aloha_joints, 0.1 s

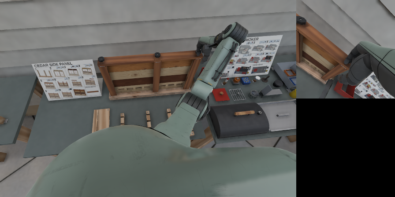R joints 58 47 72 26 -91 -39, 540 -554 1096, 1 0 -100, 98 -22 1, 28, tips 19 21 149, 20 84 149, 8 52 89, -13 49 80. Torso joints 725. Base. Head -24 60. Camera 88 -25 1688, 46 -20 -86, -40 -92 0
[1.019, 0.826, 1.250, 0.449, -1.585, -0.675, 0.24, 0.019, 0.021, 0.149, 0.020, 0.084, 0.149, 0.008, 0.052, 0.089, -0.013, 0.049, 0.080, 0.725, 0.000, 0.000, 0.000, -0.414, 1.045]

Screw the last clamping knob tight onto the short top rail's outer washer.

[0.990, 0.874, 1.149, 0.437, -1.536, -0.675, 0.25, 0.019, 0.021, 0.149, 0.019, 0.088, 0.150, 0.007, 0.053, 0.089, -0.013, 0.049, 0.079, 0.725, 0.000, 0.000, 0.001, -0.413, 1.045]
